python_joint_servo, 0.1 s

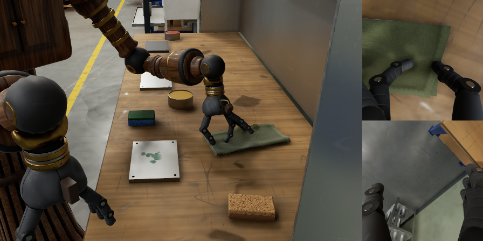R joints 53 0 61 0 -114 -90, 698 -237 182, 0 0 -100, 0 100 0, 126, tips 0 -75 145, 23 74 147, 0 74 147, -23 74 147. L joints 11 29 93 35 -89 62, 553 392 22, 24 -10 -97, -50 -87 -3, 29, tips 0 24 144, 23 -103 128, 0 -23 146, -23 -104 128. Torso joints 864. Camera 1120 -424 614, -59 66 -47, 74 67 0
right.servo_j([0.920, 0.000, 1.070, -0.001, -1.991, -1.571])
right.gripper.move(0.126)
right.move_thumb(0.000, -0.075, 0.145)
right.move_index(0.023, 0.074, 0.147)
right.move_middle(0.000, 0.074, 0.147)
right.move_ring(-0.023, 0.074, 0.147)
left.servo_j([0.187, 0.505, 1.625, 0.608, -1.559, 1.083])
left.gripper.move(0.029)
left.move_thumb(0.000, 0.024, 0.144)
left.move_index(0.023, -0.103, 0.128)
left.move_middle(0.000, -0.023, 0.146)
left.move_ring(-0.023, -0.104, 0.128)
torso.move(0.864)

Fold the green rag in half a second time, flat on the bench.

right.servo_j([0.924, -0.002, 1.063, -0.002, -1.988, -1.570])
left.servo_j([0.186, 0.502, 1.615, 0.602, -1.551, 1.085])
left.gripper.move(0.030)
left.move_thumb(0.000, 0.024, 0.145)
left.move_middle(0.000, -0.023, 0.147)
left.move_ring(-0.023, -0.103, 0.128)
